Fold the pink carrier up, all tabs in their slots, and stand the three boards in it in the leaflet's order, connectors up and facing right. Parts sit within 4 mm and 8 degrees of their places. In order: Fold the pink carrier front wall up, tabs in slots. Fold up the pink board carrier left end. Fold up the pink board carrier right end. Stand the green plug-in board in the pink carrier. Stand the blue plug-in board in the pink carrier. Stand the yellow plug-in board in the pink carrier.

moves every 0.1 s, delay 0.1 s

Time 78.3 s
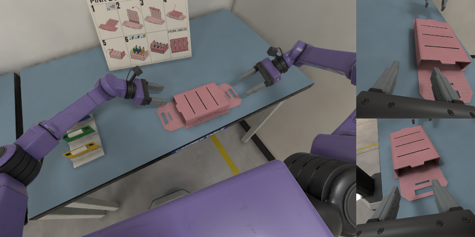C561 R572641367420557479473498596064e614567306 L488644356584549522525500403063e403600271 E480560

R504516504497502506500e490516513 L478502468
R502513501498502505500e494514508 L483502475
R501508500e497508504 L491502485
Re499505501 L497501493
hold
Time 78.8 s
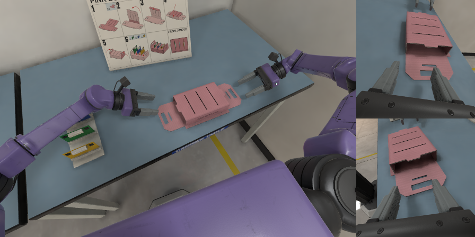C561 R573646368416550479475500597064e611572310 L481644346584549522525500403063e394600263 E480560

hold
hold
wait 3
R500499499499500500500
hold
hold
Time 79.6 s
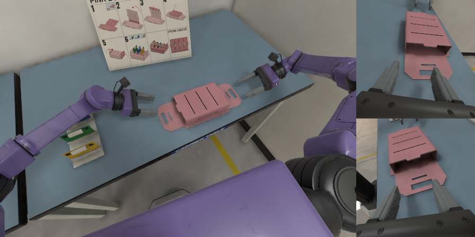C561 R573646368416550478475500597064e611572310 L481644346585549521524500403063e394600263 E480560

hold
R497505504501496499500 L503507489500495500500e492499492
R493510508501491498500e481512517 L507514479500491500500e491499491
R490514510502488497500e473518522 L509519470499488500500e483501479
R489515509501488497500e473520520 L509518471500488500500e486501481
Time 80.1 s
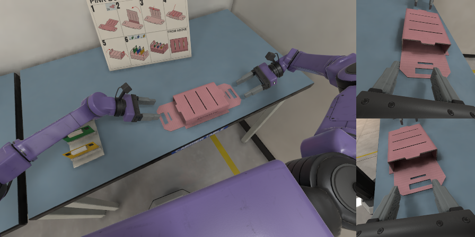C561 R571649370419552472467500594064e606576315 L483648340582549528533500405063e391600258 E480560

R491513505501492498500e481515513 L508515480500491500500e492503488
R493510501e491510505 L507510491
R494506498e501504499 L507506499
R494503498e504500496 L508503502
R495502498e504499496
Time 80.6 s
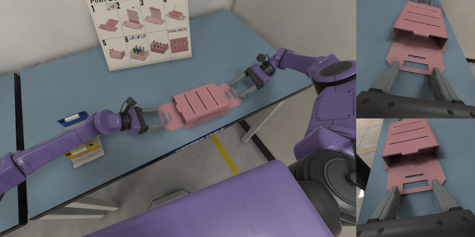C561 R568652371422554467460500592064e601580318 L486652336580549535540500408063e390601257 E480560

hold
hold
R498502500500500500500
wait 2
R498498500 L503498502
R498493500 L504493502
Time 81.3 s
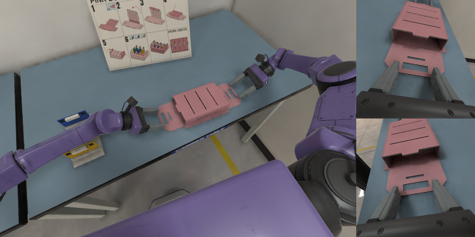C561 R567652371423554467460500592064e602580318 L486652336580550535540500408063e390601257 E480560

R497488499 L504488503
R495484498 L505483502
R492481496 L506481502
R490479496 L509479503
R487478495 L512478505
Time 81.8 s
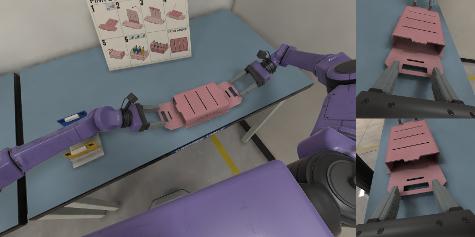C561 R567646371423555467460500592064e606575315 L487646336579550534540500408063e389596258 E480560

R485478494 L515477507
R482479492 L518479508
R479482491 L521481509
R477485490 L523485510
R476489490 L524488511
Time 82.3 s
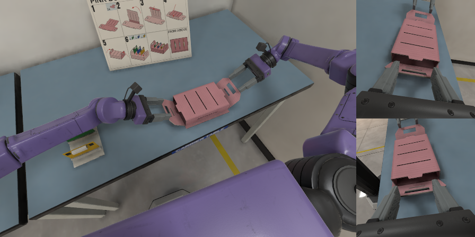C561 R560636368423555467461500592064e611571311 L494636339579550535540500408063e392591265 E480560

R476493490 L524493511
R477497490 L523496510
R480500492 L520500509
R484503493 L518503508
R488505495 L514505506
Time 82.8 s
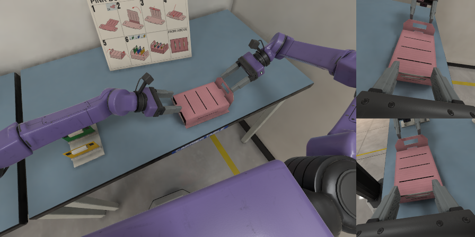C561 R551632364422554467461500592064e614570308 L503632344580549535540500408063e398589271 E480560

R490507496 L509507505
R489507495 L498507500500502501500
R485506492500501500500 L487506497
R476506487500503500500 L476506493500503501500
R469506483500504499500 L470504492499504501500
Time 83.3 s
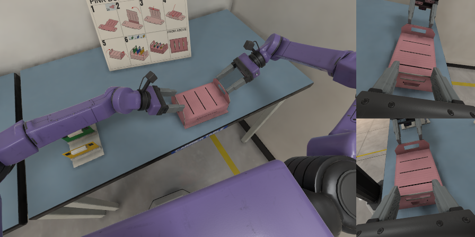C561 R545632362422553468462500592064e614570307 L502632343580549534539500408063e395591269 E480560

R465506481500504500500 L466503491500505501500
R463506480500503500500 L464503490500505501500
R462506479501503500500 L463503489500505501500
R461506478501503500500 L462503489499504500500
R462505479501503501500 L464502490499504500500
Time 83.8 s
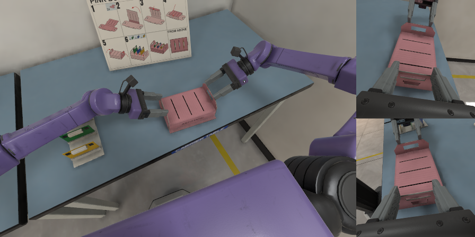C561 R531632354420554474469501595065e617570304 L487633338582549528532500405064e387593259 E480560

R465505481501503501500 L467502491499504500500
R470505483501502500500 L472502492500504500500
R476505486501501500500 L477502494500503500500
R489504492 L482500495
R502502497 L483498496
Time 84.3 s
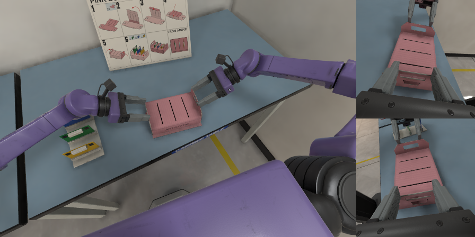C561 R519632348419554478474501597064e617570304 L474633334584549524527500404064e383593252 E480560

R514497503 L481493496
R521493505501500500500 L478489495
R517492504 L484490496
L492495497
hold
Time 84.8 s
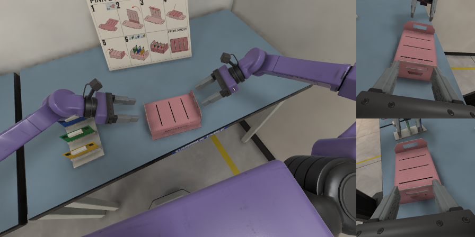C561 R524630348419554478474500597064e620571300 L466630332584549523527500404063e379591246 E480560

hold
R500500501
B499500500
B490500500
B475500500
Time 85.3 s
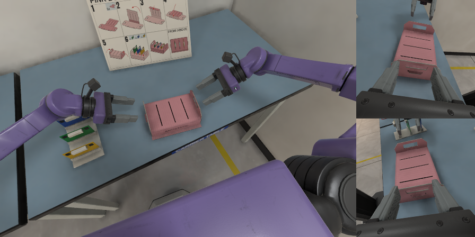C561 R525630348419554478474500596064e620571298 L466630331584549523527500404063e380590244 E480560

B462500501
B457500501
B461500501
B475500501
hold
